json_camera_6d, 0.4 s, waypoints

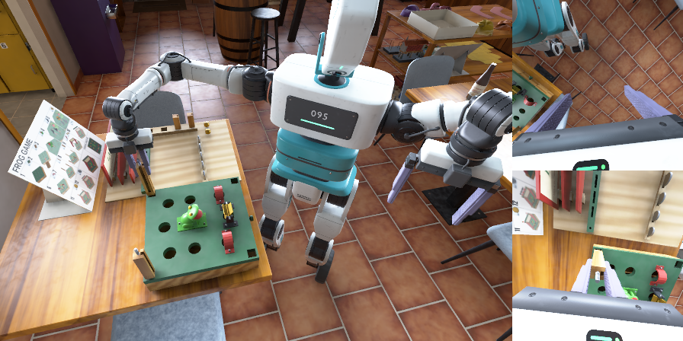R -395 3 990, -2 69 73, 97 -16 17, 27. L 383 84 649, -2 69 73, 91 32 -27, 128. Base. Camera 939, 2 -69 -73
{"right": {"position": [-0.395, 0.003, 0.990], "rotation": [-0.232, -0.711, 0.663, 0.973, -0.156, 0.172], "gripper": 0.027}, "left": {"position": [0.383, 0.084, 0.649], "rotation": [0.416, -0.655, 0.631, 0.909, 0.318, -0.270], "gripper": 0.128}, "base": [0.000, 0.000, 0.000]}

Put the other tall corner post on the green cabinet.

{"right": {"position": [-0.396, 0.006, 0.993], "rotation": [-0.223, -0.711, 0.667, 0.974, -0.144, 0.172], "gripper": 0.000}, "left": {"position": [0.383, 0.084, 0.648], "rotation": [0.416, -0.655, 0.631, 0.909, 0.318, -0.270], "gripper": 0.128}, "base": [0.000, 0.000, 0.000]}
